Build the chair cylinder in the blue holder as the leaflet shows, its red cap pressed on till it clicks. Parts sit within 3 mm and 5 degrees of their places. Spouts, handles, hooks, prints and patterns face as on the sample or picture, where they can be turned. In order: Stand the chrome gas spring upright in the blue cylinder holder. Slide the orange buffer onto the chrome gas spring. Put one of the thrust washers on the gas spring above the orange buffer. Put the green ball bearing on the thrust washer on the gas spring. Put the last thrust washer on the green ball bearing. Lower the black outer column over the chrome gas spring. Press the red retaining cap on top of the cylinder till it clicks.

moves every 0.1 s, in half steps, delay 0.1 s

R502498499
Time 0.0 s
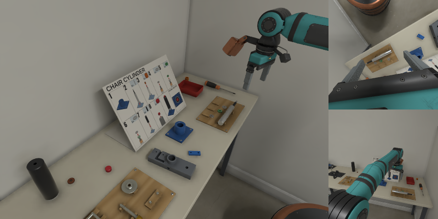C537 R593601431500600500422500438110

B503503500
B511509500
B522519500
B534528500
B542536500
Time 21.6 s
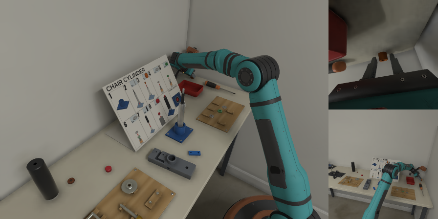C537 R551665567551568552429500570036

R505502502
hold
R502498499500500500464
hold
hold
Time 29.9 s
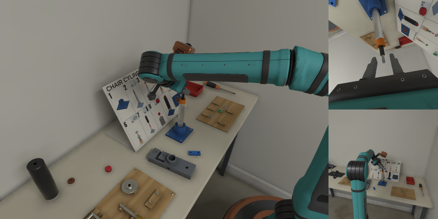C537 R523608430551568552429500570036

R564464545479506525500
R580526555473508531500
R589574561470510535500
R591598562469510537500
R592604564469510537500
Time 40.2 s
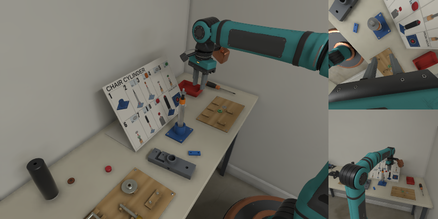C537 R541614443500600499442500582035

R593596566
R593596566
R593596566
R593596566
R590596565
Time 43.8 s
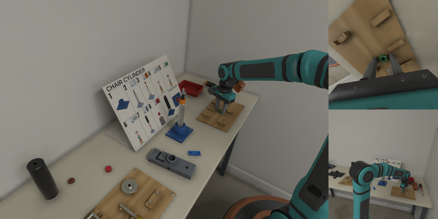C537 R579666471500600500442500582035

hold
R499498498
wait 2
R499472498
R499444496
R489406489
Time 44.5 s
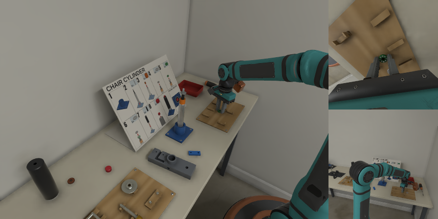C537 R579666471500600500442500582023

R477384479
R457378465
R439380452
R425390441
R414398434
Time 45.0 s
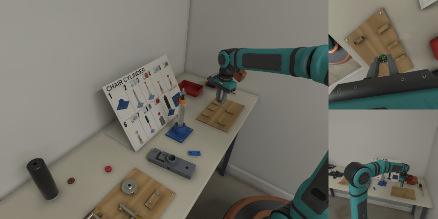C537 R574647467500600500442500582023

R410404429
R407408428
R407408428
R406408426
R406408426
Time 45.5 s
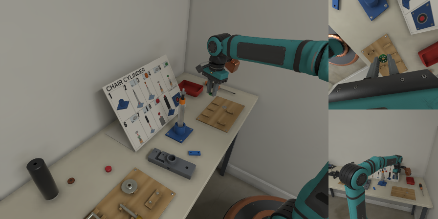C537 R557628454500600500442500582023

R406408426
R407408428
R407410428
R407410428
R410414431
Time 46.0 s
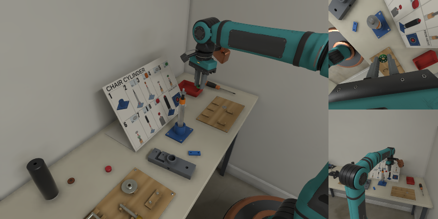C537 R539611441500600501442500582023

R421424438
R436438449
R457462465
R475482479
R490498491
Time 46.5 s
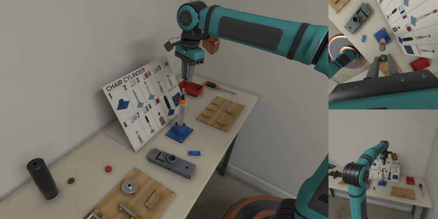C537 R524597430500600500442500582023

R497504497
hold
hold
hold
hold
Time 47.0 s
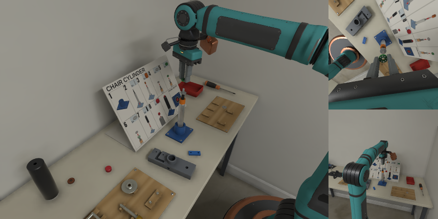C537 R522598429500600500442500582023

hold
hold
R504498499
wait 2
R504516499
R504534499
R504546499
R504544499
R502536499
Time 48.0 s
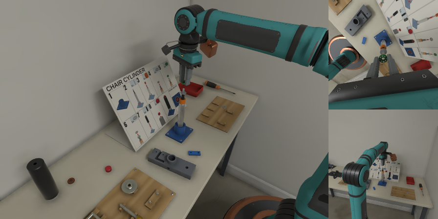C537 R522602429500600500442500582023

R502530499
R502528499
R502530499
R502528499
R502522499
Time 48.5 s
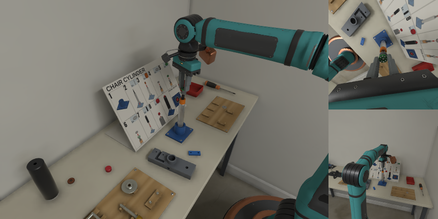C537 R523609429500600500442500582023

hold
hold
hold
hold
R502498499500500500512
hold
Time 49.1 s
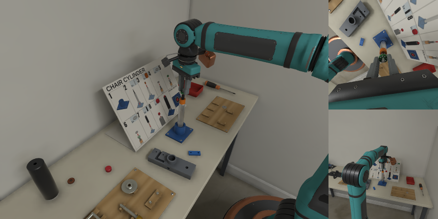C537 R523612429500600500442500582023

hold
hold
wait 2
R501494497
R502472499
R504446500
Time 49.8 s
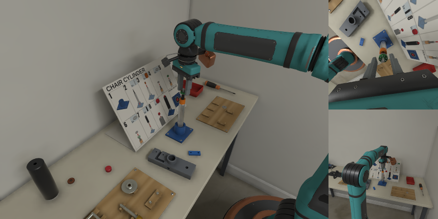C537 R522612429500600500442500582035

R520426514
R541424530500502500500
R565464548500504500500
R581512562500506500500
R590556569500508500500
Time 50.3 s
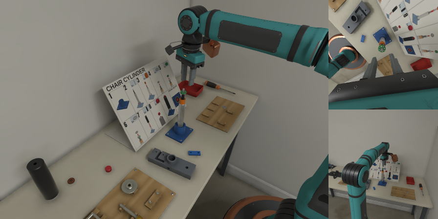C537 R527601433500600500443500582035

R594578574500508500500
R594584574500508500500
R594586574502508499500
R594586574502508499500
R594588574
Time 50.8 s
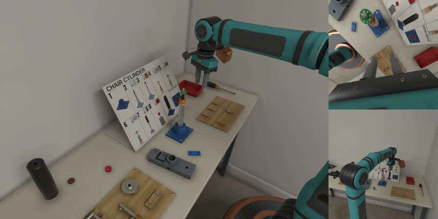C537 R544614446500600499447501585035

R596588573502506499500
R594588574502506499500
R594586574502508499500
R594588574502508499500
R594588574502508499500
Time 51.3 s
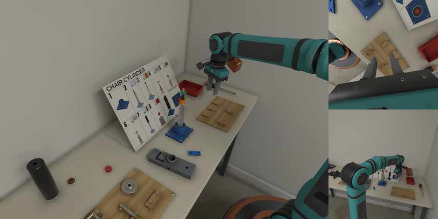C537 R560630459499600499450500587035

R593588572502508499500
R593586572
R590584569501506497500
R579576562501506497500
R564562551
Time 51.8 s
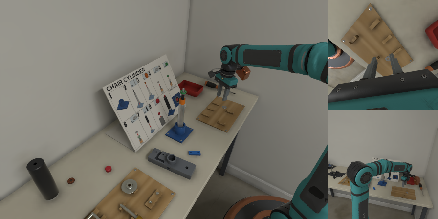C537 R579648474499600500455500589035

R542546531502504499500
R523532517
R510520505
R503512501
hold
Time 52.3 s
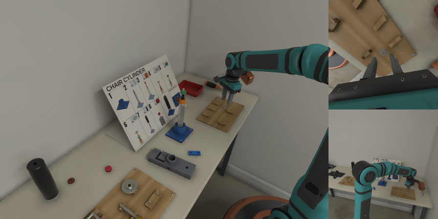C537 R588658481500600500457500590035

R499502498
hold
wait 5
R499496496
hold
hold
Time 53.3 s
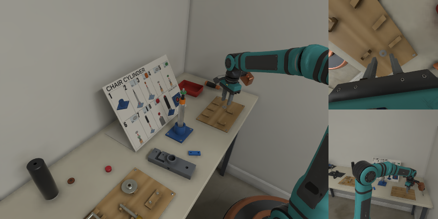C537 R588659481500600500457500590035

R499518498
R499538498
R499546498
R499540498
R499524498
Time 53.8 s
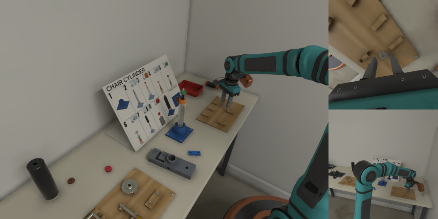C537 R588663481500600500457500590035

R499514498500500500500
hold
R499504498
hold
R501500497500500500465
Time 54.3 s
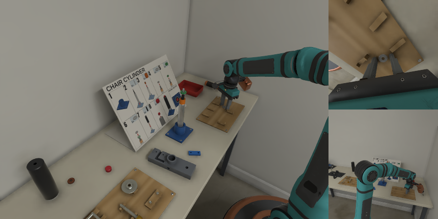C537 R588667481500600500457500590035

hold
hold
hold
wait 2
R499470496
R495440493
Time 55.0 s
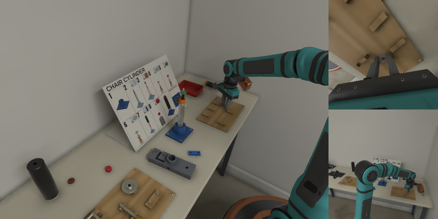C537 R588667481500600500457500590023

R484400485
R468378471
R447374454
R426382438
R411392427
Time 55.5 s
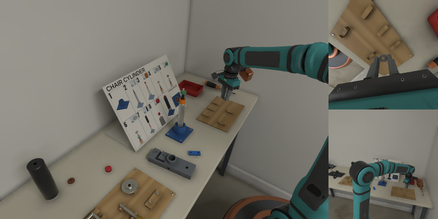C537 R583649477500600500457500590023

R404404419
R398408416
R397412412
R397410412
R397410412
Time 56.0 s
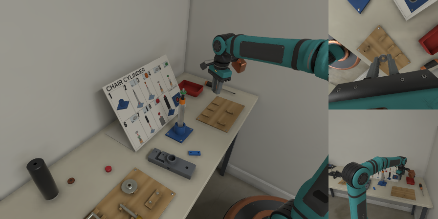C537 R564630462501600500457500590023

R397412412
R395412413
R395412413
R395412413
R397412412
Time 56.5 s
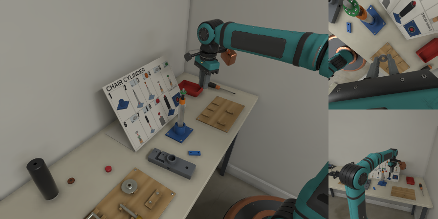C537 R544614446501600500457500590023

R398414414
R407422423
R422434433
R444458453
R465480470
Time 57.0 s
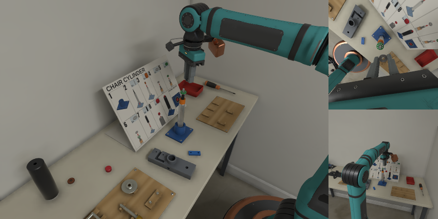C537 R526599432500600500457500590023

R484496485
R493502494
hold
R501500497
hold
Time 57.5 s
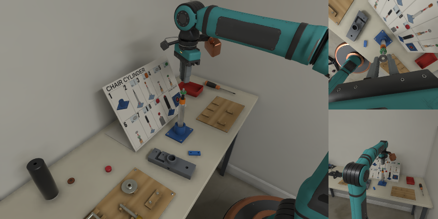C537 R522598429500600500457500590023

hold
hold
hold
R504498500
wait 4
R504518499
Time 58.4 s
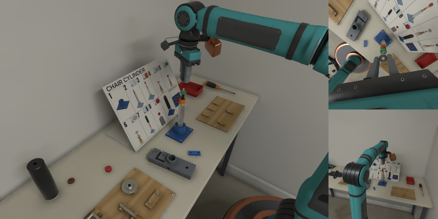C537 R522598429500600500457500590023

R504536499
R504546499
R502544499
R502536499
R502528499
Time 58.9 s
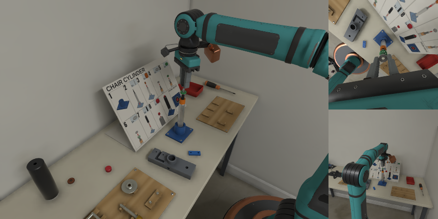C537 R523605429500600500457500590023

R502524499
R502520499
R502518499
R502514499
hold
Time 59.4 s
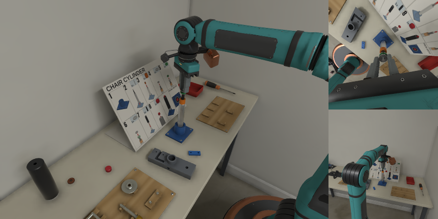C537 R523610429500600500457500590023

hold
hold
hold
R502500499500500500512
hold
hold
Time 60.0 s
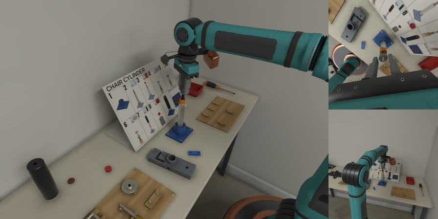C537 R523611429500600500457500590035

hold
R501496497
R501478497
R500452496
R480438482
R452440462
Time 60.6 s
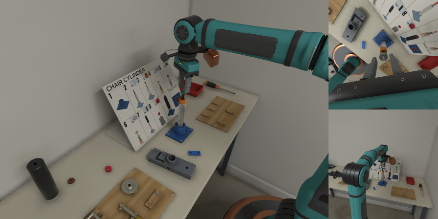C537 R522608429500600500457500590035

R420462440
R397486425500500500529
R386504417
R381514414
R380516412
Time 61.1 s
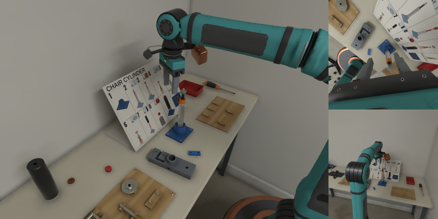C537 R506602418501600500457500590064

R380520412
R382520412
R382520412
R382518412
R380518412
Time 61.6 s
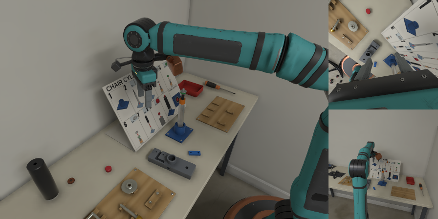C537 R483606401501600500457500590064

R380518412
R380518412
R382518412
R382518412
R382518414
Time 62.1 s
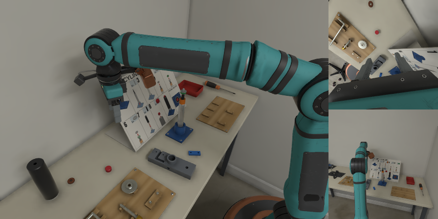C537 R459610385501600500457500590064

R382518414
R382518414
R382518412
R382518412
R380518412
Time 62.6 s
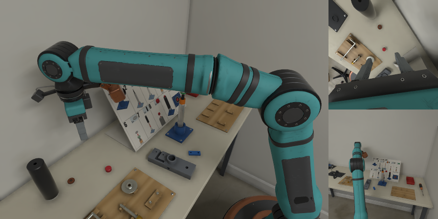C537 R436614369501600500457500590064

R382518414
R383518415
R396516421
R412516435
R439516452
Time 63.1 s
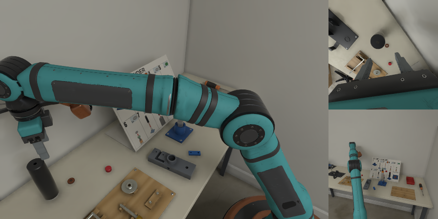C537 R415618354501600500457500590064

R464516473
R486514486
R496510495
hold
hold
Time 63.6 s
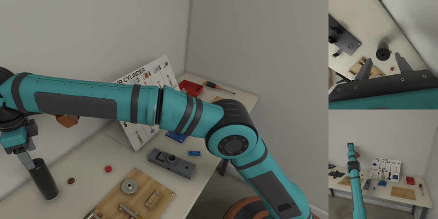C537 R407621348500600500457500590064

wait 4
R504496500
hold
hold
R506520500
R506546500
R506578500
